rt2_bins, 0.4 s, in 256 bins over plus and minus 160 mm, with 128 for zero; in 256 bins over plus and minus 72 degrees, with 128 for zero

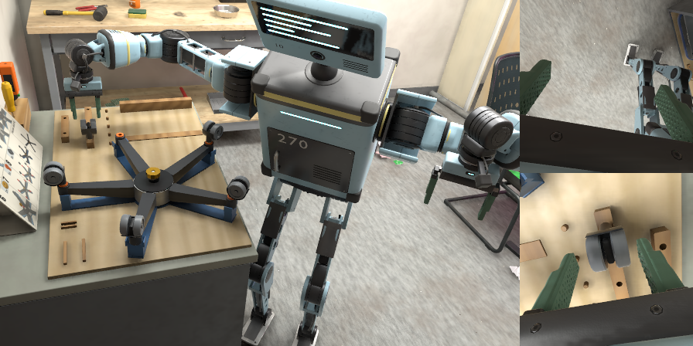R 178 -738 126, 6 4 -100, 64 -77 1, 62. L 297 398 276, 0 0 -100, 0 -100 0, 110. Base. Camera 1271 242 930, -77 -25 -58, -37 92 9

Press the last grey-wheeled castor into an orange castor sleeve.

0 128 128 105 127 128 129 110 128 128 128 128 128 128 0 128 128 128
